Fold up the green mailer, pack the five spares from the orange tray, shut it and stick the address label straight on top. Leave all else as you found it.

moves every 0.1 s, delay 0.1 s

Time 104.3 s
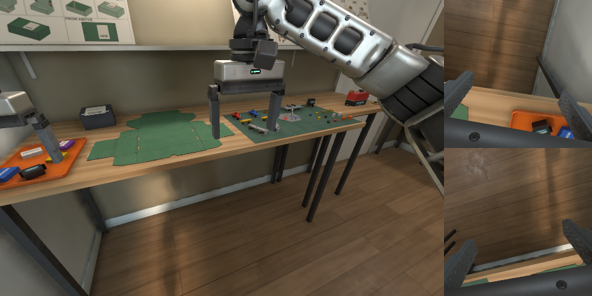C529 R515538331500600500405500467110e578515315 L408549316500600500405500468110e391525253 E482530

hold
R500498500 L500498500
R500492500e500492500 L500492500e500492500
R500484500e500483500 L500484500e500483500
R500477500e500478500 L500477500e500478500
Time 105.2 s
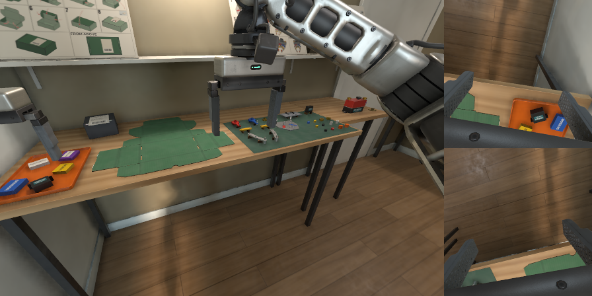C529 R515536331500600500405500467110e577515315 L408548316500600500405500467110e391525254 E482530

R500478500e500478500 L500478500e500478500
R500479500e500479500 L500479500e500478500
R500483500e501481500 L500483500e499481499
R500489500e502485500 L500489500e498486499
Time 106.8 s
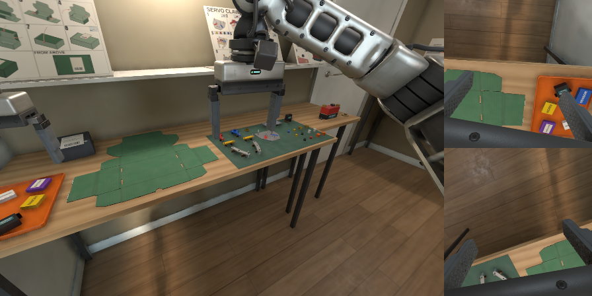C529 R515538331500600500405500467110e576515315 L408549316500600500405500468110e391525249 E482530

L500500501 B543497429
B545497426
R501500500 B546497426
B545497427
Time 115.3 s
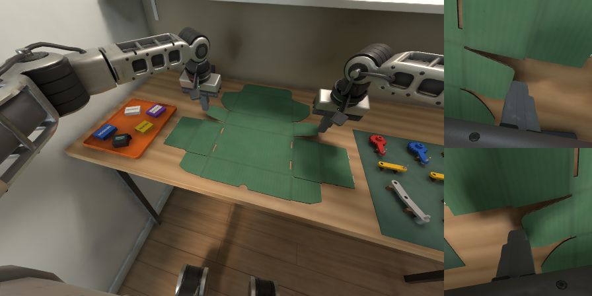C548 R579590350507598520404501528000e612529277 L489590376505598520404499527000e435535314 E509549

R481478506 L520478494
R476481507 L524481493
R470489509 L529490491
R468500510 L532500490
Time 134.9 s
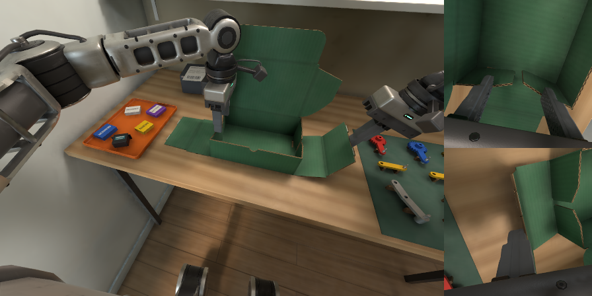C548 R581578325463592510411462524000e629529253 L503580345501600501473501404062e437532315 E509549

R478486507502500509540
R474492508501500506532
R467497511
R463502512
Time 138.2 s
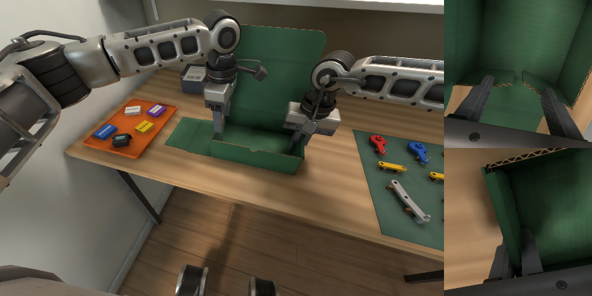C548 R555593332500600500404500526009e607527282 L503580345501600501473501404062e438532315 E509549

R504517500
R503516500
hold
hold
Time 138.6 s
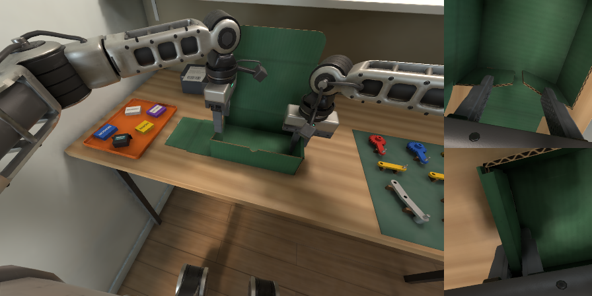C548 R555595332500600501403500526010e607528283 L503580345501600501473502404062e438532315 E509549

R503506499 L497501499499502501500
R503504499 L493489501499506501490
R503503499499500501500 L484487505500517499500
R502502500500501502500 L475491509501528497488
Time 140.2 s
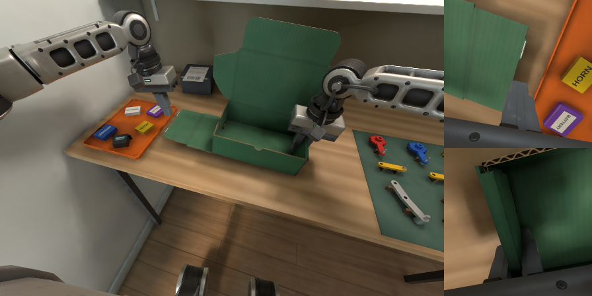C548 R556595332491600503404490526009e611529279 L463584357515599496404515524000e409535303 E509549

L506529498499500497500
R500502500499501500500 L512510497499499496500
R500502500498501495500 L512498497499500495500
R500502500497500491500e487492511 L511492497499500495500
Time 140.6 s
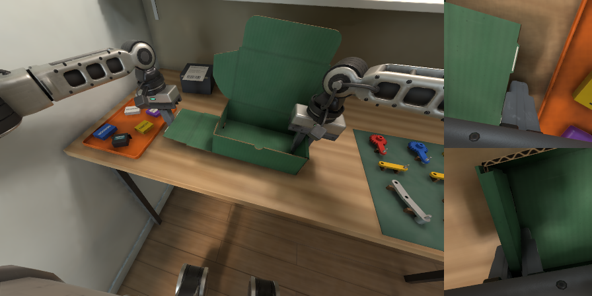C548 R556595332492600503404492526009e610529280 L465595356520598494406521526000e409540302 E509549

R498502500498500493500 L513481496499500495500
L516471496499500495500
R499502500500500501500 L521466494498500492500
L525466493496500489528
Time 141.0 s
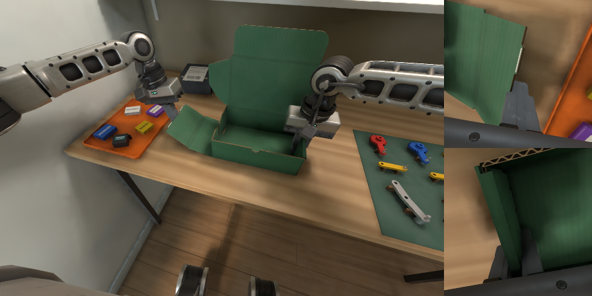C548 R556595332501600500404501526009e607527282 L470586354528596493408529525000e409538303 E509549

L524471493496500487500
L522478494496500487540
L522486494497500490532
L526492493498500494528
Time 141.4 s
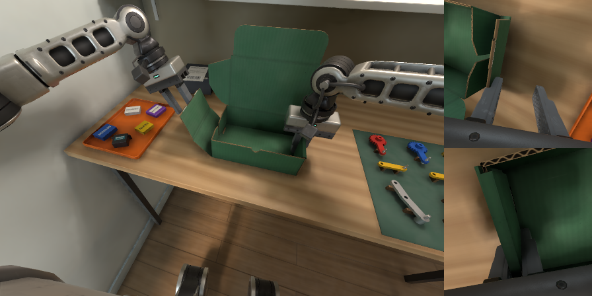C548 R556595332500600501404500526009e607527282 L479575352543589488414545523042e410538304 E509549

L532496491499500497500e512500507
L537501490e516499509
L539508489e518502509
L537514490501500501495
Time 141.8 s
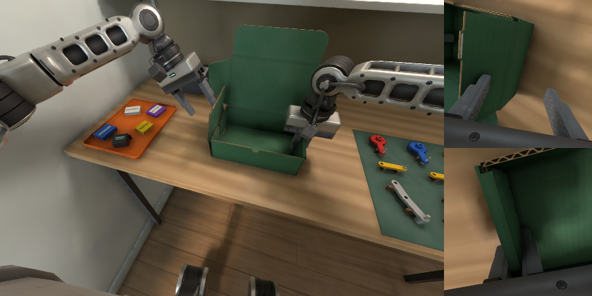C548 R556595332500600501404500526009e607527282 L495573348548587487416550522069e417538307 E509549

L531514491502501508500
L523512493505501516497
L514512496507500523500
L505514499507500527490
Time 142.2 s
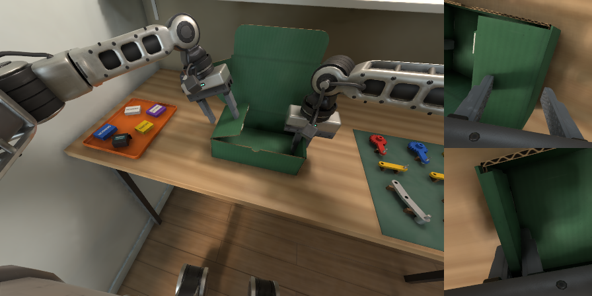C548 R556595332500600501404500526009e607527282 L507579344533594491410535525062e430535312 E509549

L499517501507500525500
L497520501505500519486
L494521502503500510500
L496523501500500502490
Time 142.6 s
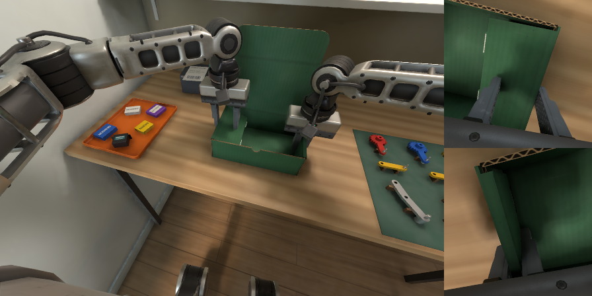C548 R557595332501600500404501527009e607527282 L506584345502600500403502526042e440532315 E509549

L495524501499500500500e496507499
L496522501e496506499
L497513501e497506499
L498505501500500499490
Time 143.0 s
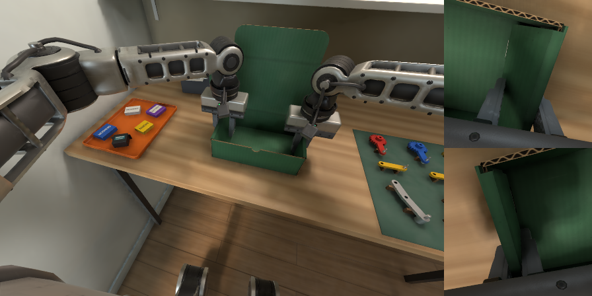C548 R556595332501600500404500526009e607527282 L505592345500600500404500527032e439534315 E509549

L497501501
L496501501500500500490
L494500502500500501490
L493500502500500502490
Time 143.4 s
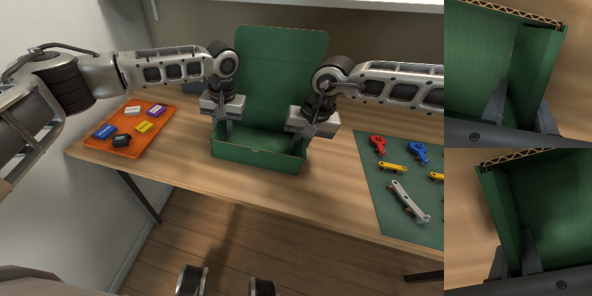C548 R556595332500600501404500526009e607527282 L503593345502600500404502526025e437535314 E509549

L494500502501500502490
L495501502501500502490
L496501502500500502490
L497501502500500502491
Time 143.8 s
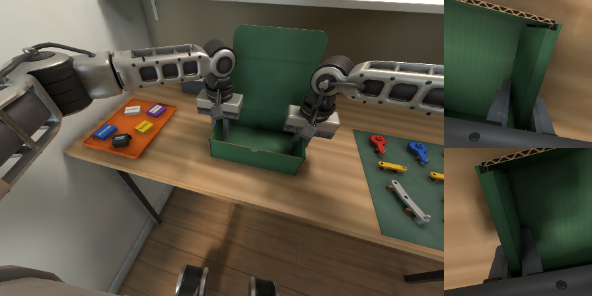C548 R556595332500600501404500526009e607527282 L502593346502600500404502527018e437535314 E509549

L498502501501500502492
L498502501
L499502501500500501500
hold
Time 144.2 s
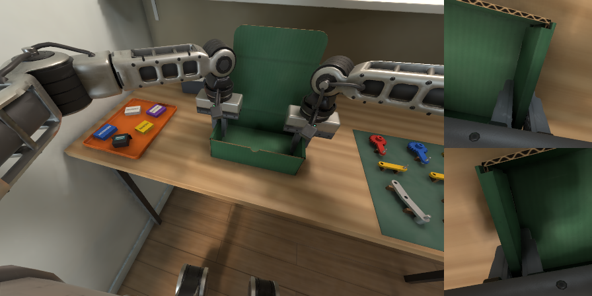C548 R556595332500600501404500526009e607527282 L502593346501600500404501527012e437535314 E509549

hold
L499510501500500501490
L500516501
L500517500500500500497
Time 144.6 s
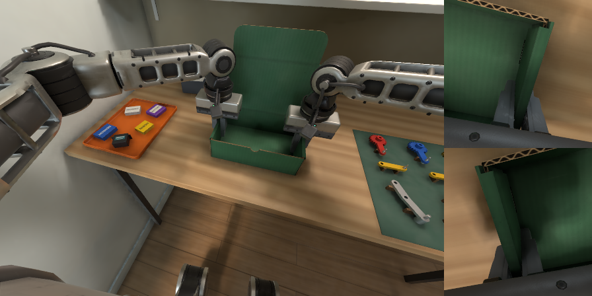C548 R556595332500600501404500526009e607527282 L501593346500600500404500527009e437535314 E509549

L500516500
hold
hold
hold
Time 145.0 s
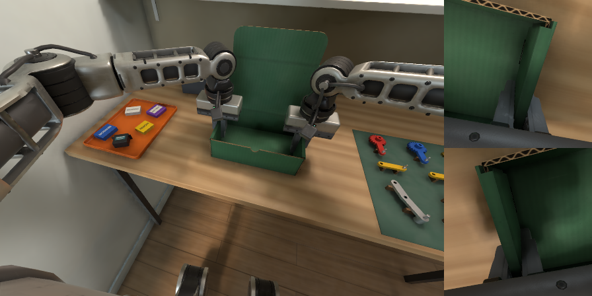C548 R556595332500600501404500527009e607527282 L502594347500600501404500527010e437536314 E509549

hold
hold
L500511499499500500504
hold
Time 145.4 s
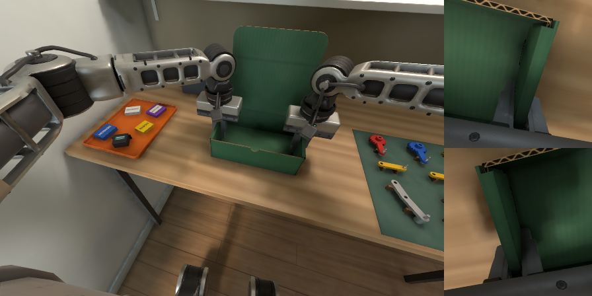C548 R556595332500600501404500527009e607527282 L502595346500600501404500527009e437536314 E509549

hold
hold
R498497501499500500517 L502500499499500501516
R496489502499500500519 L504489498499500501519
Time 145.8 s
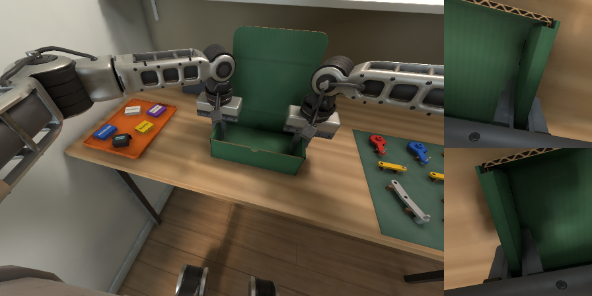C548 R556595332500600501404500527012e607527282 L501596346500600501404500527023e437537314 E509549

R496467502 L504462500
R499449499500501501500 L500447500500500499504e498473501
R503448497498505503500 L488452501501501499500
R508457494496510507495 L474468503502503499507
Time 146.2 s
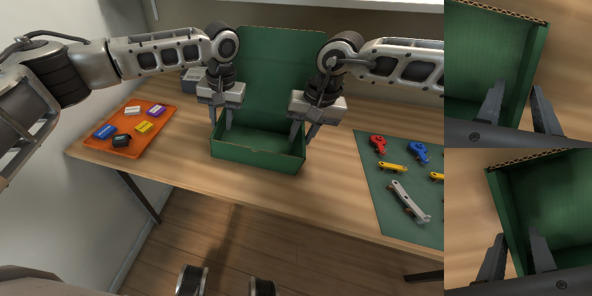C548 R555582332499600500404499527028e607522282 L502582346500600500404500526032e437530314 E509549

R514470490493519513500 L457490507503505499500
R519480487490525518492 L443505508504506499506
R521486487488528520500 L437513509504506498500
R520486488488529520495 L436514509504507498506e448505474
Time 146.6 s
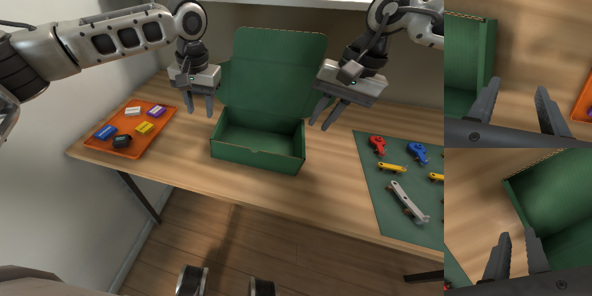C548 R560568328480598493415487552019e614520274 L485576348502600505406500533045e421528310 E509549

R520487492489529520500 L436514509505507498500
R519488498489529520496 L436514509505507498506
R517491509489529520500e511505482 L436514509504507499500
R515494518489529520500e507506488 L440513508504506499500
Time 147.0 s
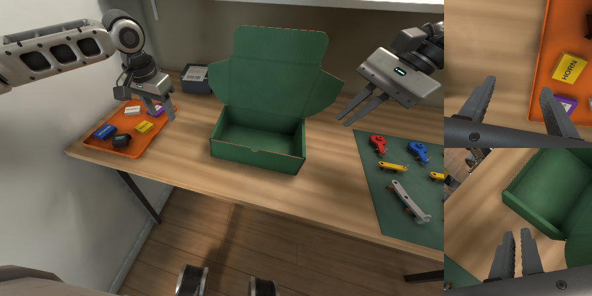C548 R569561324448585492452478585010e624524262 L457581352507599512410501543057e400531296 E509549

R514496525489529520500 L463508505503504499500
R515497529489529520490 L488503502
R516498531489529520500
R515497529490527518500
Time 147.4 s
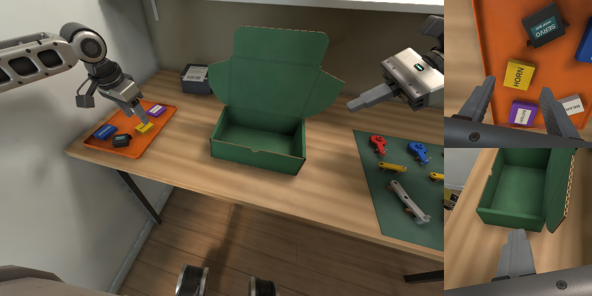C548 R576559335425565508500488599000e626528259 L440585354509598515413500549057e392532288 E509549

R509498518494517511500
R503500506498506504500
R500500501
hold
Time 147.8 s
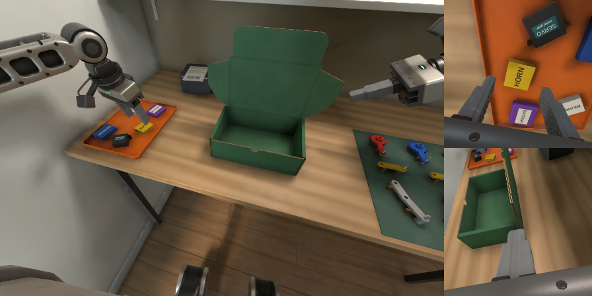C548 R580558343418553523527500596000e626531258 L440585354509598515412500548057e392532288 E509549

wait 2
R499500499
R499499498
hold
R500500500
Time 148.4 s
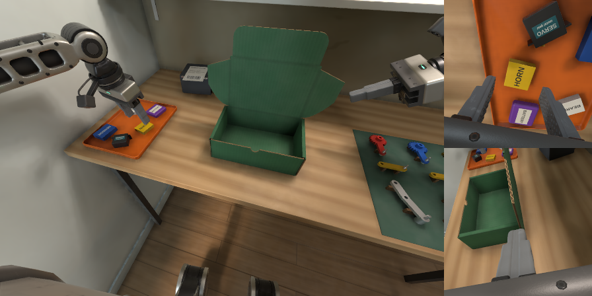C548 R580558342418553523527500596000e626530258 L440585354509598515412500548057e392532288 E509549

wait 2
L500512501500501500500
L500523502500502500500
L501526503
L501521503
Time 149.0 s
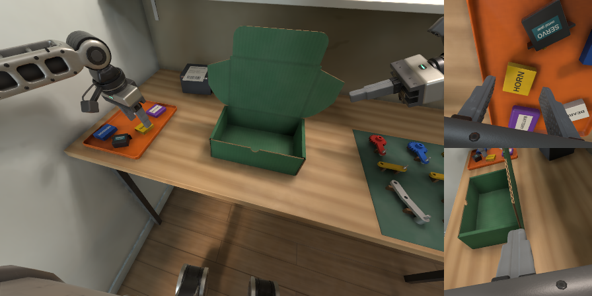C548 R580558342418553523527500596000e626530258 L440590354509598515413500550057e392533288 E509549

L501512502
L500504501
hold
L500500500500500500466
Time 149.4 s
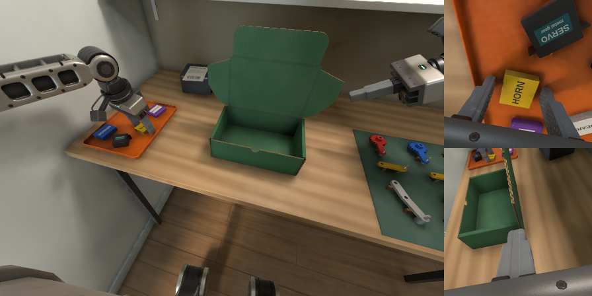C548 R580558342418553523527500596000e626530258 L441596355509598515413500550057e393535289 E509549

hold
hold
hold
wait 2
L507483499
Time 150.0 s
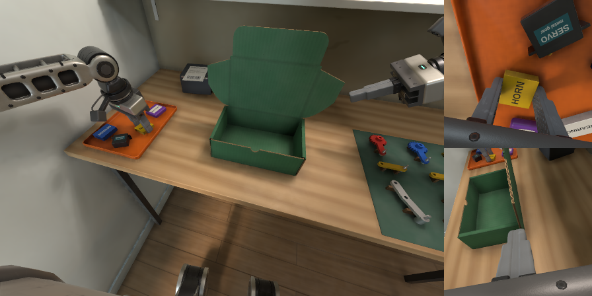C548 R580558342418553523527500596000e626530258 L441596355509598515413500550039e393535289 E509549

L517468497500499500500
L534469493500498500500e511489513
L549479491500497500500e520491521
L557484490500496500500e526492525
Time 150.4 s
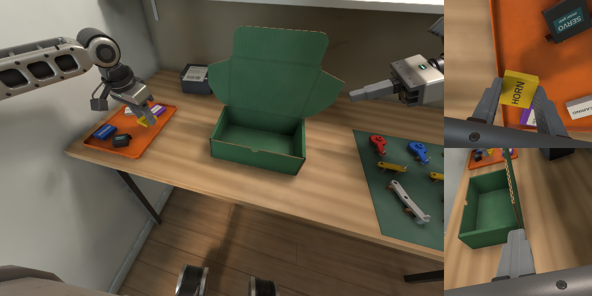C548 R580558342418553523527500596000e626530258 L449586354509598515413500548039e395532292 E509549

L561485489500495500500e533495527
L562485488500495500500e536494527
L562486488500496500500
L562487489499496500500
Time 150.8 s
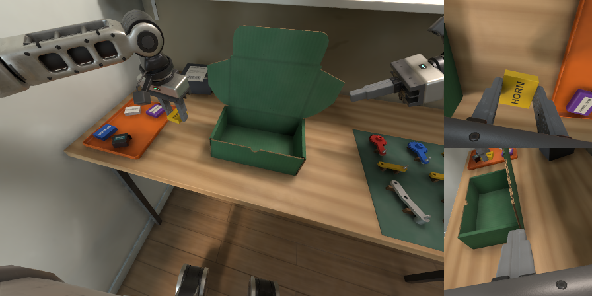C548 R580558342418553523527500596000e626530258 L475579349507598516409500542039e409529303 E509549

L563487490500496499500
L563490491500496499500
L563494492500496499500e555493513
L564497493500495499500
